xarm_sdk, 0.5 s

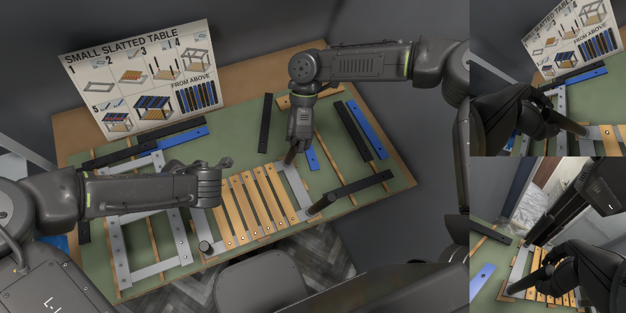R 442 -180 201, -1 0 -100, -94 35 1, 27, tips 12 19 104, 20 59 106, 5 59 105, -9 34 55, -18 33 50. L 444 141 201, 0 0 -100, -85 -53 0, 26, tips 12 -20 104, 20 -59 105, 5 -59 105, -9 -33 56, -18 -33 50. Base. Camera 211 103 847, 35 -15 -92, -35 -94 2
right.set_servo_cartesian([441.7, -179.5, 201.4, 179.4, -0.4, -110.2])
right.set_gripper_position(283)
right.move_thumb(12.4, 19.4, 104.3)
right.move_index(20.3, 58.9, 105.8)
right.move_middle(5.3, 58.7, 105.1)
right.move_ring(-8.5, 33.9, 55.3)
right.move_little(-18.0, 32.8, 50.0)
left.set_servo_cartesian([444.4, 141.5, 201.1, -179.9, 0.2, -58.2])
left.set_gripper_position(279)
left.move_thumb(12.2, -19.8, 104.5)
left.move_index(20.0, -58.6, 105.5)
left.move_middle(5.5, -59.0, 105.4)
left.move_ring(-8.7, -33.4, 55.6)
left.move_little(-18.2, -33.2, 50.2)
base.move(0.0, 0.0, 0.0)

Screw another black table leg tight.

right.set_servo_cartesian([441.0, -179.9, 199.2, 180.1, -0.2, -112.0])
right.set_gripper_position(205)
right.move_thumb(12.4, 18.4, 104.3)
right.move_index(19.9, 51.4, 105.3)
right.move_middle(5.3, 49.9, 105.2)
right.move_ring(-8.6, 34.0, 54.7)
right.move_little(-18.2, 32.6, 50.2)
left.set_servo_cartesian([445.2, 142.2, 198.8, -180.0, 0.3, -60.0])
left.set_gripper_position(189)
left.move_thumb(13.0, -20.3, 104.5)
left.move_index(20.1, -52.1, 105.5)
left.move_middle(5.5, -49.4, 105.5)
left.move_ring(-8.8, -33.3, 55.6)
left.move_little(-18.0, -33.2, 50.2)
base.move(-0.1, -0.2, 0.0)
